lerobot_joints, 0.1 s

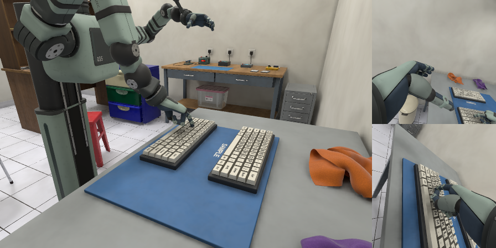R joints 136 10 -5 128 -24 22 -46, 445 -166 36, 4 2 -100, 85 52 4, 0, tips 27 66 79, 25 97 100, 5 34 54, -8 32 49. L joints 150 92 64 130 42 -9 -3, 443 223 344, 22 -88 -42, -97 -20 -10, 81, tips 13 10 103, 18 -89 104, 3 -89 105, -11 -90 102. Torso joints 687. Base. Camera 620 -776 311, -21 90 -37, 97 23 0
{"right_j1.pos": 135.7, "right_j2.pos": 9.6, "right_j3.pos": -5.1, "right_j4.pos": 128.3, "right_j5.pos": -23.9, "right_j6.pos": 22.3, "right_j7.pos": -46.1, "right_grip.pos": 0, "right_thumb_x.pos": 27.5, "right_thumb_y.pos": 65.8, "right_thumb_z.pos": 79.4, "right_index_x.pos": 24.5, "right_index_y.pos": 96.6, "right_index_z.pos": 99.7, "right_middle_x.pos": 4.7, "right_middle_y.pos": 34.1, "right_middle_z.pos": 53.7, "right_ring_x.pos": -8.1, "right_ring_y.pos": 31.7, "right_ring_z.pos": 49.3, "left_j1.pos": 149.6, "left_j2.pos": 92.0, "left_j3.pos": 63.9, "left_j4.pos": 129.5, "left_j5.pos": 42.1, "left_j6.pos": -9.0, "left_j7.pos": -2.8, "left_grip.pos": 100, "left_thumb_x.pos": 12.6, "left_thumb_y.pos": 10.3, "left_thumb_z.pos": 103.3, "left_index_x.pos": 17.8, "left_index_y.pos": -89.0, "left_index_z.pos": 104.3, "left_middle_x.pos": 3.4, "left_middle_y.pos": -89.5, "left_middle_z.pos": 105.3, "left_ring_x.pos": -10.6, "left_ring_y.pos": -90.1, "left_ring_z.pos": 102.1, "t1.pos": 687.2, "forward.pos": 0.0, "left.pos": 0.0, "turn_left.pos": 0.0}

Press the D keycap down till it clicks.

{"right_j1.pos": 133.8, "right_j2.pos": 8.5, "right_j3.pos": -4.6, "right_j4.pos": 126.8, "right_j5.pos": -22.6, "right_j6.pos": 21.7, "right_j7.pos": -44.7, "right_grip.pos": 1, "right_thumb_x.pos": 27.4, "right_thumb_y.pos": 65.8, "right_thumb_z.pos": 79.4, "right_index_x.pos": 24.5, "right_index_y.pos": 90.6, "right_index_z.pos": 102.7, "right_middle_x.pos": 4.7, "right_middle_y.pos": 34.2, "right_middle_z.pos": 53.6, "right_ring_x.pos": -8.1, "right_ring_y.pos": 31.7, "right_ring_z.pos": 49.2, "left_j1.pos": 149.4, "left_j2.pos": 91.5, "left_j3.pos": 63.6, "left_j4.pos": 129.0, "left_j5.pos": 41.8, "left_j6.pos": -9.0, "left_j7.pos": -2.8, "left_grip.pos": 100, "left_thumb_x.pos": 12.6, "left_thumb_y.pos": 10.3, "left_thumb_z.pos": 103.3, "left_index_x.pos": 17.8, "left_index_y.pos": -89.0, "left_index_z.pos": 104.3, "left_middle_x.pos": 3.4, "left_middle_y.pos": -89.5, "left_middle_z.pos": 105.3, "left_ring_x.pos": -10.6, "left_ring_y.pos": -90.1, "left_ring_z.pos": 102.1, "t1.pos": 686.3, "forward.pos": 0.1, "left.pos": 0.1, "turn_left.pos": 0.0}
